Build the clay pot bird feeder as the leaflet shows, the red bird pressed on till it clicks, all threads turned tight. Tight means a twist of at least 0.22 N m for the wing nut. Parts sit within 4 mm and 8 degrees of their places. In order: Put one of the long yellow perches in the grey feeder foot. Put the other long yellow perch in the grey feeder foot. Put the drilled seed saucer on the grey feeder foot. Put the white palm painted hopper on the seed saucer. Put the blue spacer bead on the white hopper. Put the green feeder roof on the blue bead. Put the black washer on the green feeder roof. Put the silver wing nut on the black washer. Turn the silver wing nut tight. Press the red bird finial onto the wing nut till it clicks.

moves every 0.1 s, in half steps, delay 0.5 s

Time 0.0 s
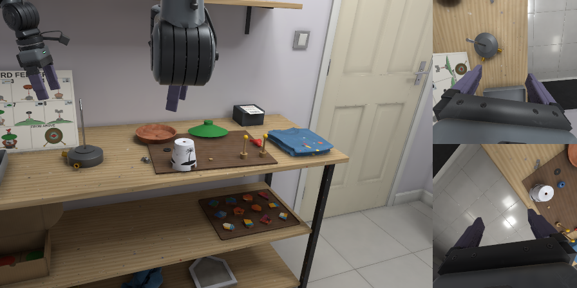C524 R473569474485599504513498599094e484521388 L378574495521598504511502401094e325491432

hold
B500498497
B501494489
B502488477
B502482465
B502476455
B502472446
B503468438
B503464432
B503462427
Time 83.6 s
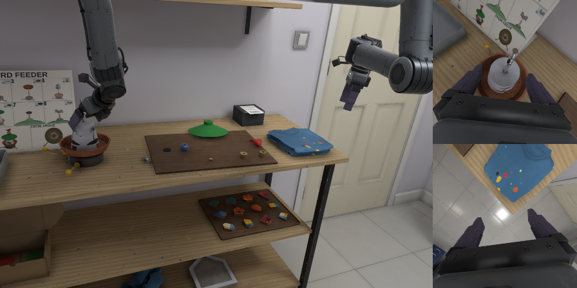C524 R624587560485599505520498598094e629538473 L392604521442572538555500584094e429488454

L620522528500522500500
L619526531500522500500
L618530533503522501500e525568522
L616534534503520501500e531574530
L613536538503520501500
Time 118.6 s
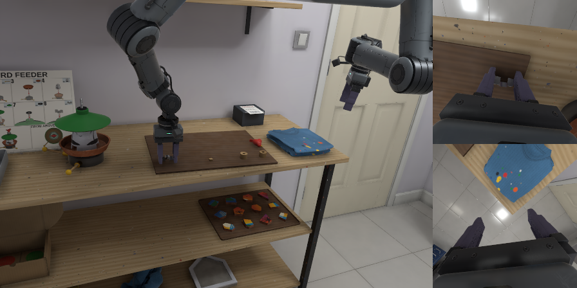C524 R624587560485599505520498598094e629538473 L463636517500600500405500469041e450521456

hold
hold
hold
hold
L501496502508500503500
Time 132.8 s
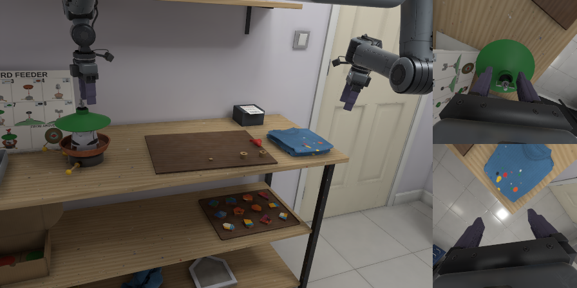C524 R624587560485599505520498598094e629538473 L393589530500600500561500421053e427484475

L454502516500468500500
L475500537501468502500e512508571
L495498553501466502500e513500564
L515498554501466502500
L535502546500468500500
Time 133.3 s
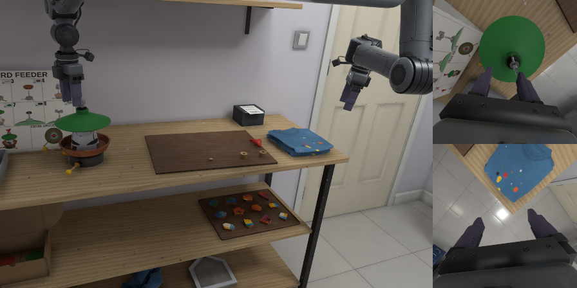C524 R624587560485599505520498598094e629538473 L381589520500600500579500439053e427484474

L544504516498468501500
L544502487500468500500
L534500459500468500500
L523500437500466500500
L503500427500466500500
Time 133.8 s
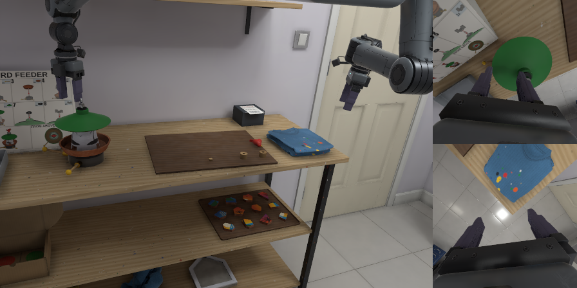C524 R624587560485599505520498598094e629538473 L380589532500600500595500469053e430487489

L483500427499468498500
L467500451501468497500
L455500476500466500500
L455500507500466500500
L461500535501468502500
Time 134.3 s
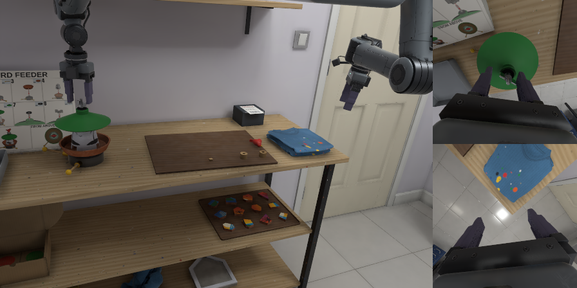C524 R624587560485599505520498598094e629538473 L388589523499600500600501497053e427484473

L480500553501468502500
L496500556498468501500
L519500544498468501500
L541502523500468500500
L553502492500466500500
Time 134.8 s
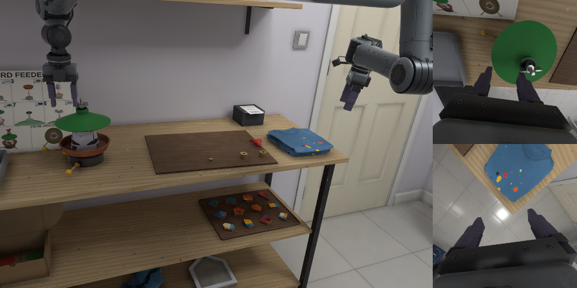C524 R624587560485599505520498598094e629538473 L378589516500600500596500528053e427484472

L559502470500466500500
L552500449500468500500
L537500435502468499500
L509500441502468499500
L485500452499468498500
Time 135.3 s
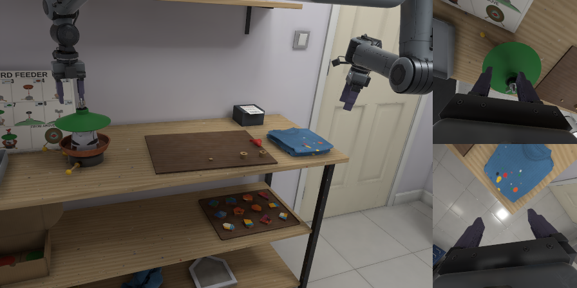C524 R624587560485599505520498598094e629538473 L382589525500600499583500556053e429488481

L463500475499466498500
L446500496500466500500
L448500521500468500500
L458500538498468501500
L488500547500466500500
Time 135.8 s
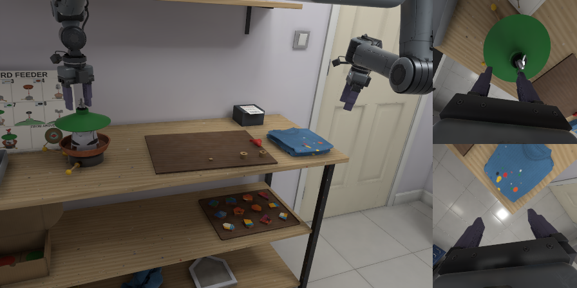C524 R624587560485599505520498598094e629538473 L390589511500600500559500580053e426481460

L516500546501466502500
L542500532501468502500
L565502519500468500500
L574502498500468500500
L571502482500468500500
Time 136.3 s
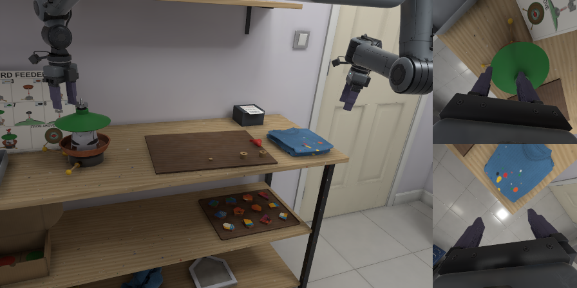C524 R624587560485599505520498598094e629538473 L379590515501600500534500594053e427487470

L547500464500466500500
L519500454502466499500
L489500455499468498500
L463500462499468498500
L447500480500466500500
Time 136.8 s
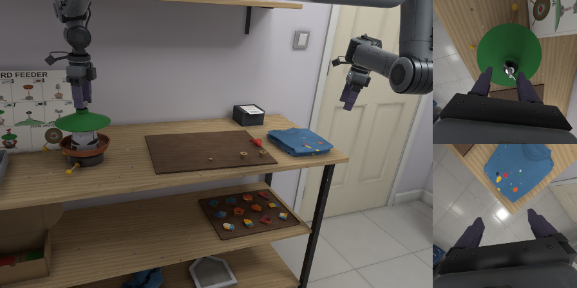C524 R624587560485599505520498598094e629538473 L394590520499600500504500600053e427487466

L441500495498466501500
L460500522500468500500
L482500543500468500500
L511500554500468500500
L528500558501466502500
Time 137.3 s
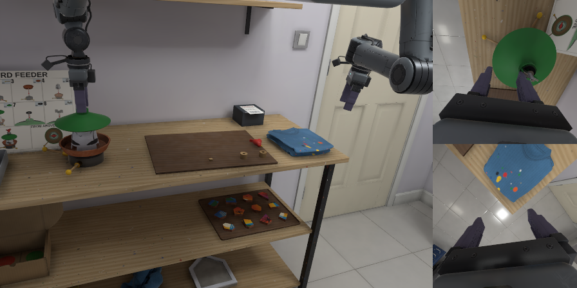C524 R624587560485599505520498598094e629538473 L392590509500600500469500595053e427482457

L522502545501464502500
L508504527500464500500
L498508510500464500500
L496512502500458500500
L500508500500432500500
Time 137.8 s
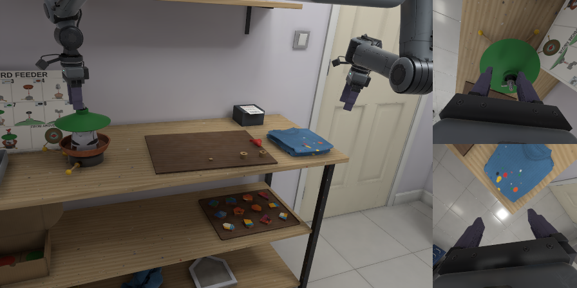C524 R624587560485599505520498598094e629538473 L388590518500600499444501583053e428488465

L502504499500414500500
L499500498500440500500
L500500500500478500500
hold
L500500500
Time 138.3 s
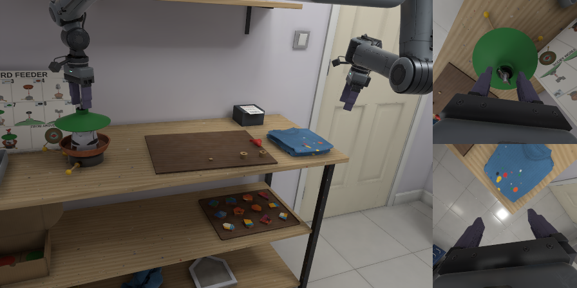C524 R624587560485599505520498598094e629538473 L390592523500600500412500547053e430493470

L500500500500500500460
L500500500500500500460
L500500500500500500460
hold
L500500500500500500460
L500500500500500500464
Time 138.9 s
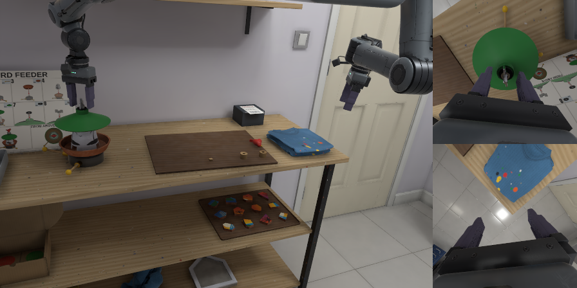C524 R624587560485599505520498598094e629538473 L390592523500600500402500521053e430494470

hold
hold
hold
hold
L502500499500506500500
L502500499500534500500
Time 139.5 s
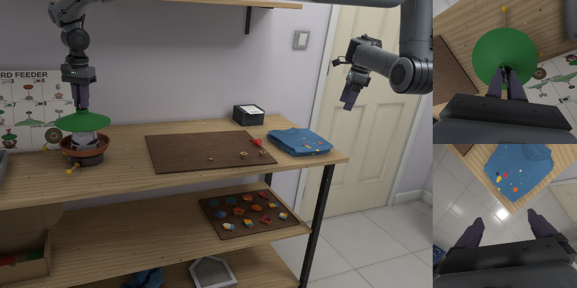C524 R624587560485599505520498598094e629538473 L389592523500600500402500521017e430494470

L502500499500564500500
L502500499500578500500
L502500499500580500500
L502500499500580500500
L502500499500578500500
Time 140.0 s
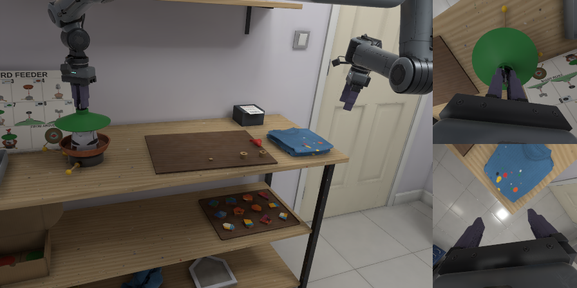C524 R624587560485599505520498598094e629538473 L389592523500600500403500523016e430494470

L502500499500568500500
L502500499499558498500
L502500499499552498500
L502500499500550500500
L502502499500552500500
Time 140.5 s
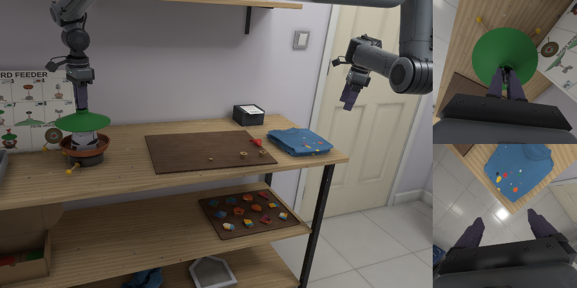C524 R624587560485599505520498598094e629538473 L389592523500600500439500579016e429492469

L502502499500552500500
L502502499500552500500
L502502499500548500500
L502502499500532500500
hold
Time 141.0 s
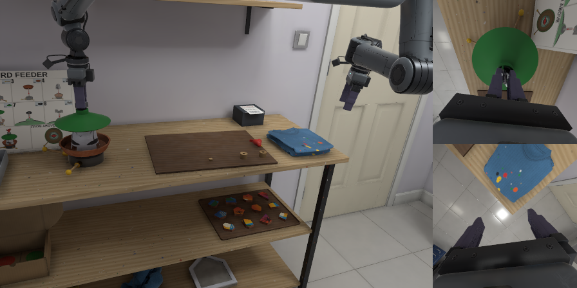C524 R624587560485599505520498598094e629538473 L389592523500600500489500599016e428490470

hold
L502502499500504500530
hold
hold
hold
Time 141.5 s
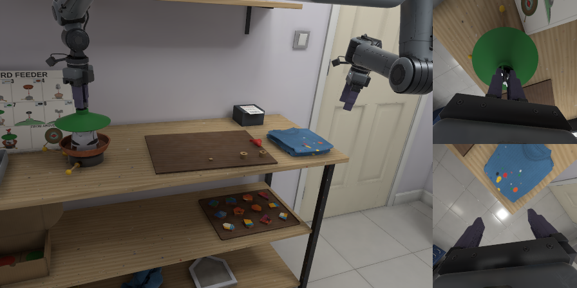C524 R624587560485599505520498598094e629538473 L389592523500600500529500596016e428489470

hold
hold
hold
hold
hold
hold
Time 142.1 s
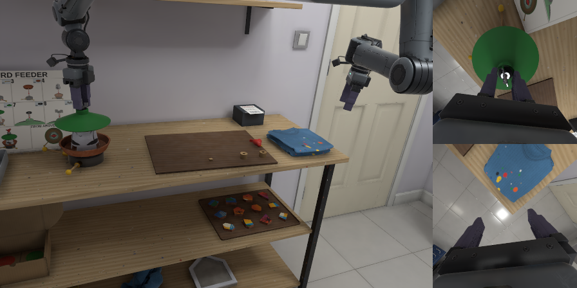C524 R624587560485599505520498598094e629538473 L390592523500600500531500595046e428489470

L498480501
L501458502
L511446504500498500500
L529448507501494497532
L561468515506488493500
L589490524509482491500
L610508530510476489500
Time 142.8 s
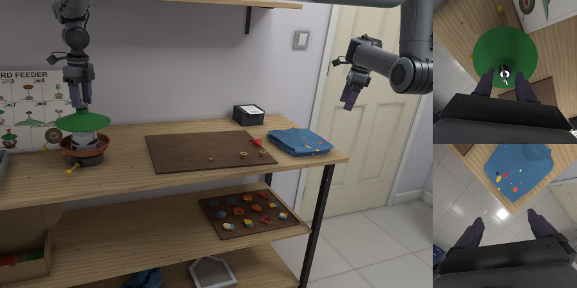C524 R624587560485599505520498598094e629538473 L390589523500600500531500595046e428488470

L617516531510474487500
L617520531510476487500
L617524531510476487500
L617526531510476487500
L617526531508478488500
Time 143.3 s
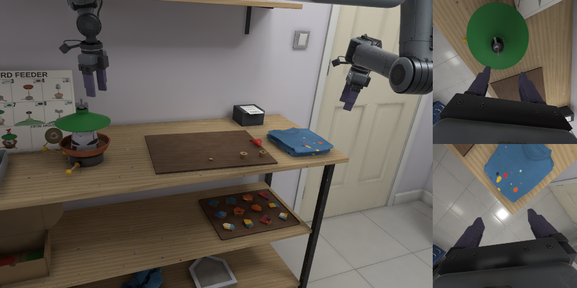C524 R624587560485599505520498598094e629538473 L405581527504600505520494598067e426481462

L617528531508480488500e509532511
L615530532508480488500
L614530530507480486500
L614532530507482486500
L614532530505482487500
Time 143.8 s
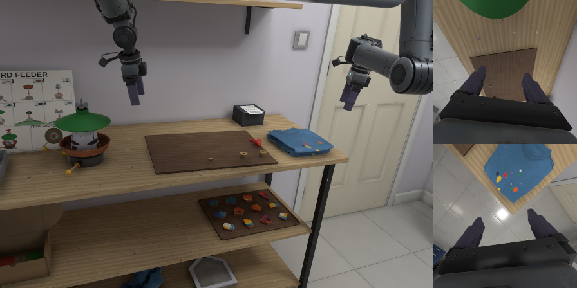C524 R624587560485599505520498598094e629538473 L441588536514598517494484599078e428486459

L614532530505482487500
L612534531505482487500
L612534531505480487500
L612536531504480485500
L612536531506480484500
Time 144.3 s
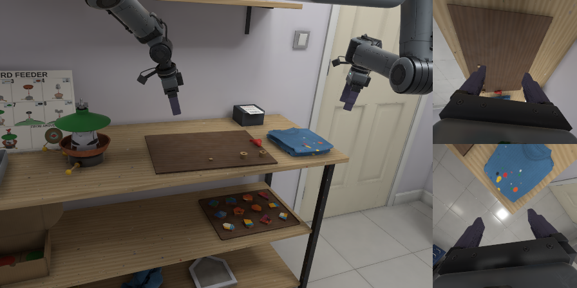C524 R624587560485599505520498598094e629538473 L472596545522594526473480594078e433500463

L612538531505480482500
L610538532505480482500
L609540533504478481500
L607542534504476479500
L599546531504474474500
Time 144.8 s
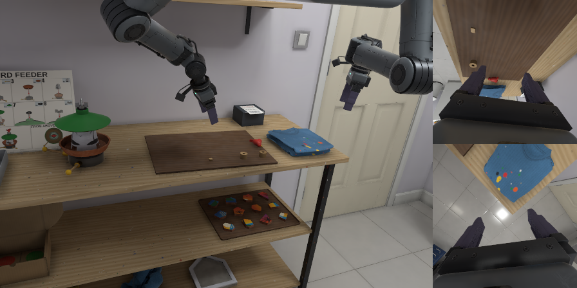C524 R624587560485599505520498598094e629538473 L503606554529589535454481587078e446518468

L585544530505474472500
L556538523504478474500
L531528517502482479500
L510514509
L503502501501496497500
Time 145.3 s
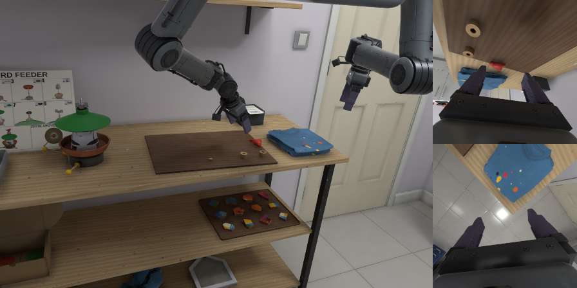C524 R624587560485599505520498598094e629538473 L531616562536582543435489575078e462531471

L497500499
hold
hold
hold
L506518508
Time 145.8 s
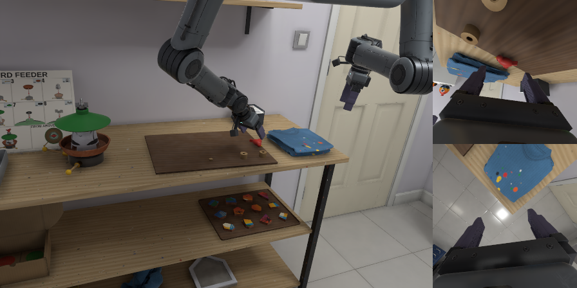C524 R624587560485599505520498598094e629538473 L542624567543574551423500564078e476538472

L513536518500502500500
L518546527
L519548529
L517540523
L514526518
L506512508
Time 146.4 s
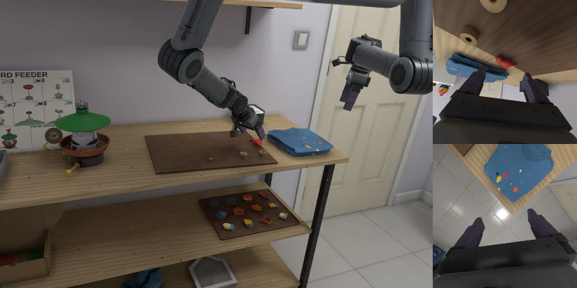C524 R624587560485599505520498598094e629538473 L542625567542575552423500564078e477539473

L501504502
hold
L502500499500500500460
L502500499500500500460
L500500500500500500460
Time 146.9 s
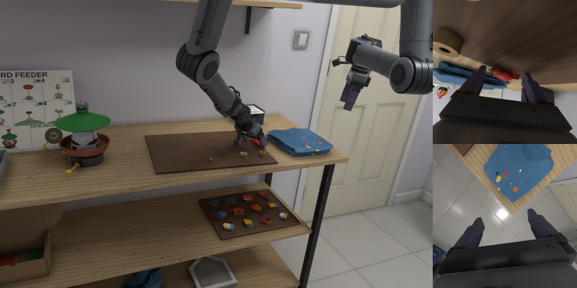C524 R624587560485599505520498598094e629538473 L547636573543574551423500564078e487541483

hold
hold
L500500500500500500460
L500500500500500500490
L500500500500500500490
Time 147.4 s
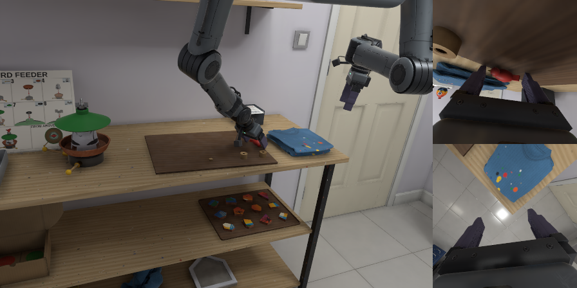C524 R624587560485599505520498598094e629538473 L547637574543574551423500564078e488541483

L500500500500500500490
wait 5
L499480498
L495456498e467492484
L473434492501504508500
L449420488503506516500
L427422478502510525500
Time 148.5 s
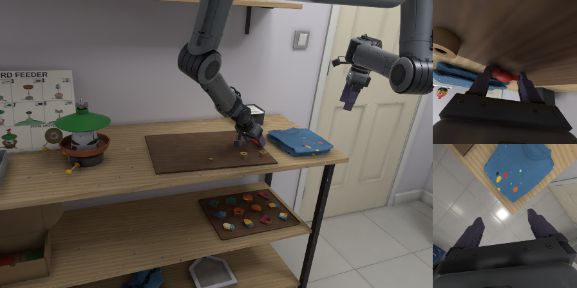C524 R624587560485599505520498598094e629538473 L547637574543574551423500564058e488541483

L411428472504514533500
L401434469505516537500
L397440469504516538500
L394446468499518538500
L390450470499518538500
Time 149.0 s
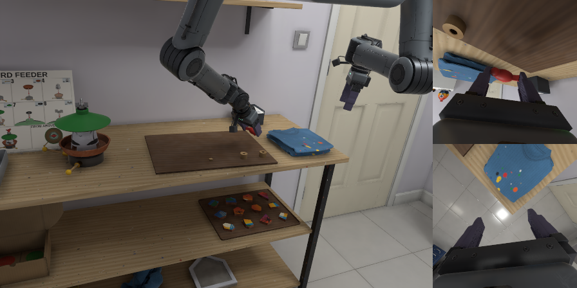C524 R624587560485599505520498598094e629538473 L539621571538577551426492567058e477538477

L388452469498516536500
L389454466498516534500
L389456466495516533500
L388458464493516534500
L386460465492516532500
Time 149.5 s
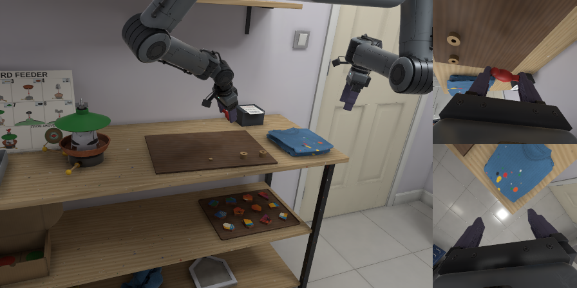C524 R624587560485599505520498598094e629538473 L508603562515586548447466577058e451523468

L386462465492516532500
L385464463491518530500
L385466463490516531500
L383468464488516532500
L383470464487516530500
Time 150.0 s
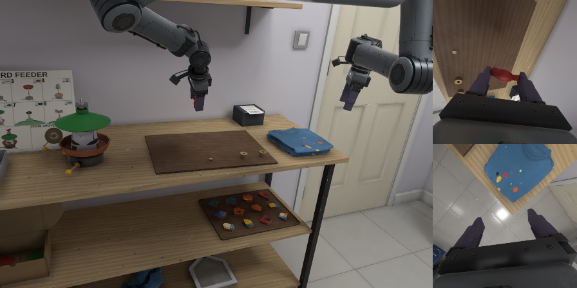C524 R624587560485599505520498598094e629538473 L481591553496590544470457585058e439508462

L383470462485518531500
L383472462483518531500
L383476462481518532500
L382478460480518535500
L380482461477518537500
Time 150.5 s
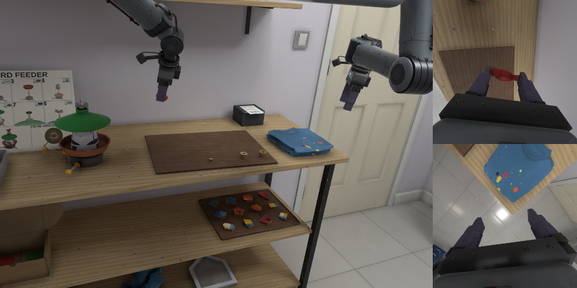C524 R624587560485599505520498598094e629538473 L446581542474589537499461592058e428485455

L382488460472520536500
L389494462469520538500
L399500464466520537500
L428506475472516530500
L459508486481510521500
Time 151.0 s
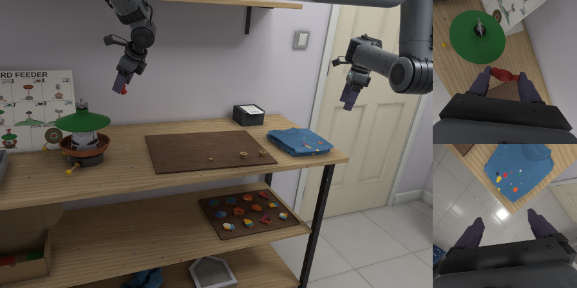C524 R624587560485599505520498598094e629538473 L416575532454584529523480595058e426473451

L484506494490504511500
hold
hold
L500500500
L500502500
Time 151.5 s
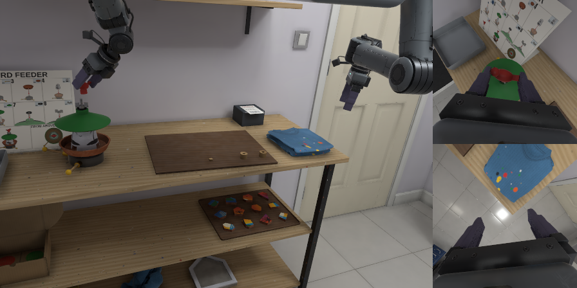C524 R624587560485599505520498598094e629538473 L390575524434573517540516590058e426473451

L500510500
L501518502503500501500
L501520502
L500518500
L500516500
L500514500
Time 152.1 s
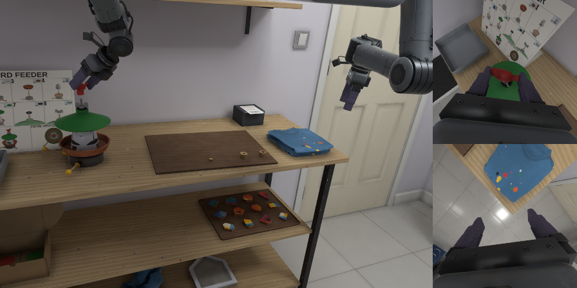C524 R624587560485599505520498598094e629538473 L389575523431571515540520589058e426475451

L500508500
hold
hold
L504506498
L505508498499502498500
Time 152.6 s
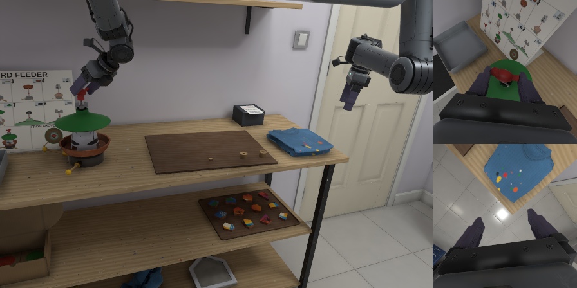C524 R624587560485599505520498598094e629538473 L389580523431571516540519590058e426478452

L507510497498502496500
L509512496
L511516495
L513518494498502495500
hold
hold
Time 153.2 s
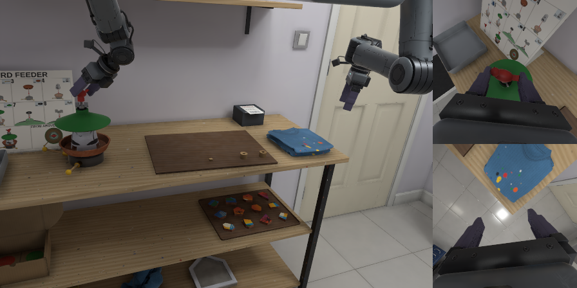C524 R624587560485599505520498598094e629538473 L389581524431570516540519590058e427478452

L511518495498500495500
hold
hold
L511518495
L513520494
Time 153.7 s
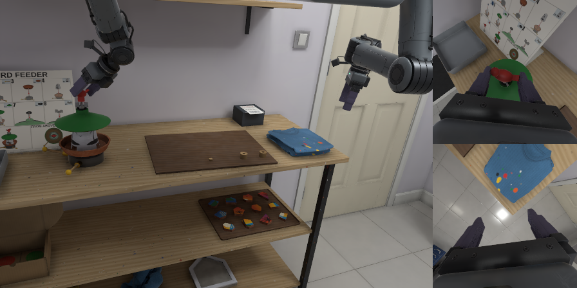C524 R623587560485599505520498598094e629538473 L389581523431570516541519589058e427478452

hold
hold
L513520494497502493500
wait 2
L511516495498500496500
L507512497
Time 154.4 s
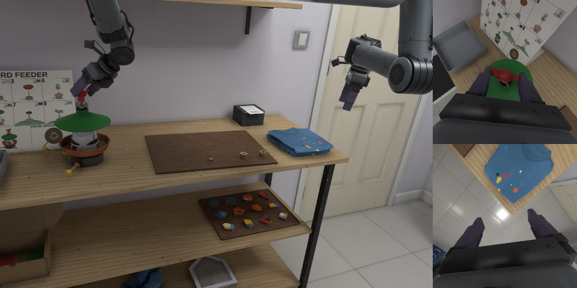C524 R623587560485599505520498598094e629538473 L389581523431570516540519589058e427479452

L504508498499500498500
L500504500499500498516
hold
hold
hold
L500496500
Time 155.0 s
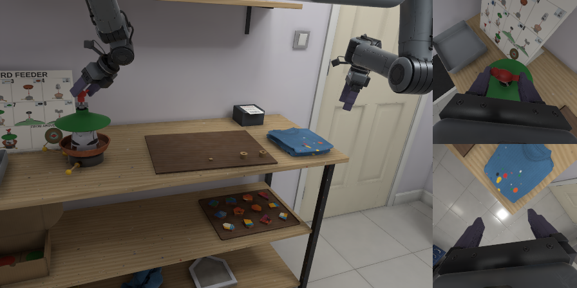C524 R623587560485599505520498598094e629538473 L389581523431571516540519589058e427479452

L512486497
L524472496
L534456494
L540444491500500500520
L542430490
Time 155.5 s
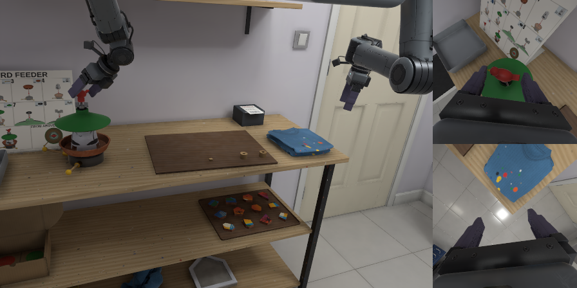C524 R624587560485599505520498598094e629538473 L389581523432571516541519589074e427479452

L542418490
L540414491
L535422491
L525440493500498500500
L517460495
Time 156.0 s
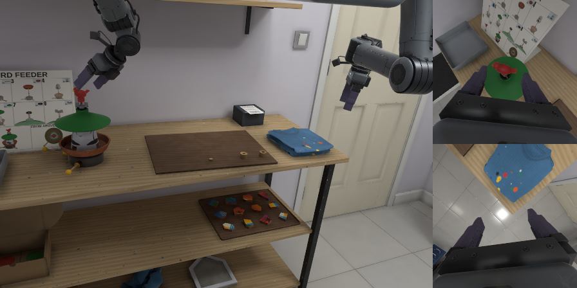C524 R624587560485599505520498598094e629538473 L396572522432571516541519589074e426472450

L508480499
hold
L500500500
hold
hold
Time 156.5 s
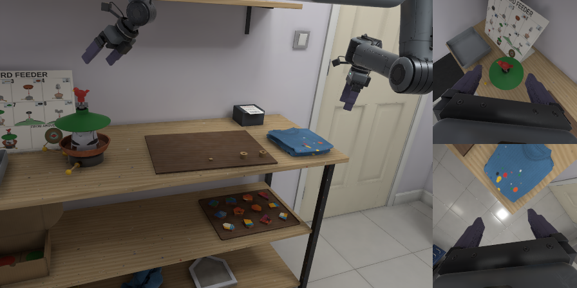C524 R624587560485599505520498598094e629538473 L406552519432571516541519589094e425462449

hold
hold
hold
hold
hold
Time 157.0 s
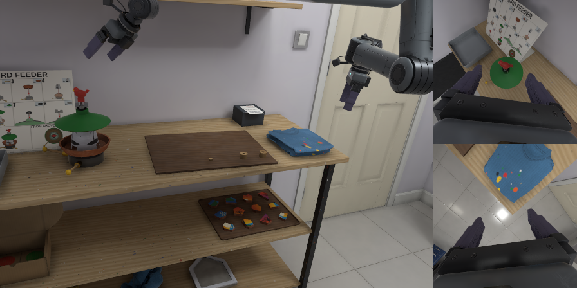C524 R624587560485599505520498598094e629538473 L408549519432571516540519589094e425462449

hold
hold
hold
hold
hold
